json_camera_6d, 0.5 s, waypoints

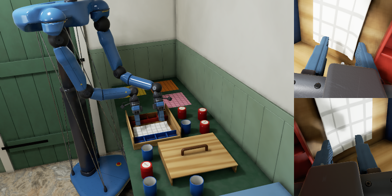R -63 175 1717, 16 99 2, 15 0 -99, 42. L 103 149 1743, 16 99 2, -15 1 99, 49. Base. Camera 955, -8 -90 -44
{"right": {"position": [-0.063, 0.175, 1.717], "rotation": [0.976, -0.157, 0.150, 0.151, -0.005, -0.988], "gripper": 0.042}, "left": {"position": [0.103, 0.149, 1.743], "rotation": [-0.976, 0.158, -0.152, -0.154, 0.006, 0.988], "gripper": 0.049}, "base": [0.000, 0.000, 0.000]}

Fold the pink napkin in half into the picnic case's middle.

{"right": {"position": [-0.067, 0.113, 1.689], "rotation": [0.976, -0.156, 0.151, 0.152, -0.005, -0.988], "gripper": 0.060}, "left": {"position": [0.100, 0.088, 1.715], "rotation": [-0.976, 0.157, -0.154, -0.156, -0.005, 0.988], "gripper": 0.063}, "base": [0.000, 0.000, 0.000]}
